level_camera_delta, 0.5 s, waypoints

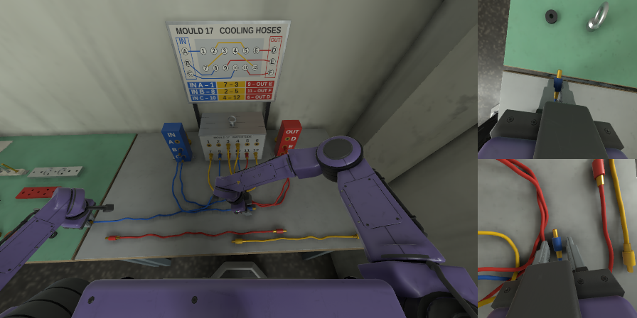R 39 672 256, 39 92 0, 1 0 -100, 34. L -596 647 192, -39 92 -1, -3 0 100, 15. Base. Head 0 52. Camera 1539, 0 79 62, 100 0 0

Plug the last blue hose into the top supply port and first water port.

R499499500500500500466 L501499500500500500485 B500500500 E501499
